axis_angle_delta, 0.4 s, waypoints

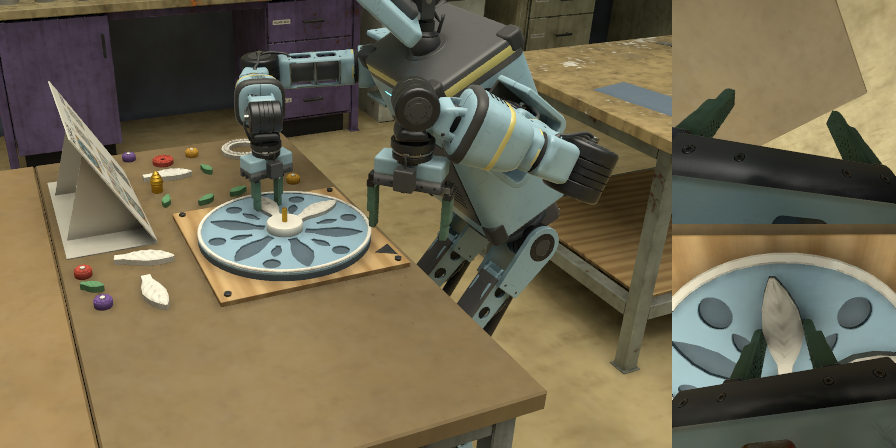R 476 -63 46, 0 0 -100, -98 -22 0, 44. L 422 496 243, 0 0 -100, -69 72 0, 110. Base. Camera 1000 1500 835, -36 -81 -46, -92 40 1

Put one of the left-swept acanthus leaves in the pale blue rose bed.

right position: 0.0 0.0 0.0; rotation: 0.67 0.74 -0.01 0.5; gripper: 5.9
left position: 0.0 0.0 0.0
